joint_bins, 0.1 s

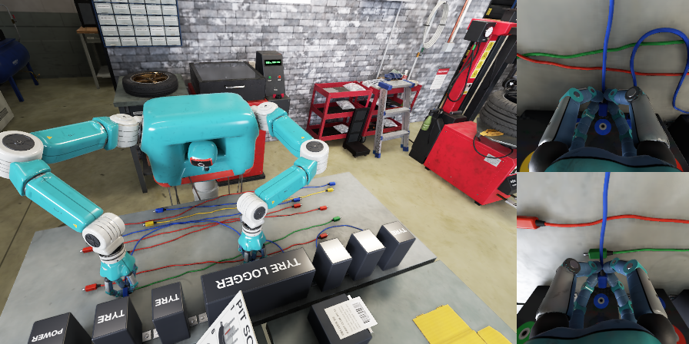R joints 96 69 -108 104 93 -57 6, 486 -313 865, 13 0 -99, 68 73 9, 12, tips 0 -11 120, 9 0 119, 0 15 122, -16 0 122. L joints 87 31 -82 85 82 -77 29, 508 63 858, 14 -1 -99, -72 69 -10, 12, tips 0 11 120, 8 0 119, 0 -14 122, -16 0 122. Torso joints 400. Base. Camera 972 -126 1591, -74 30 -60, 34 94 6

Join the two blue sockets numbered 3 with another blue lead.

127 126 129 124 130 127 126 0 128 128 128 128 128 128 128 128 128 128 128 128 128 128 128 128 128 128 128 0 128 128 128 128 128 128 128 128 128 128 128 128 128 128 128 128
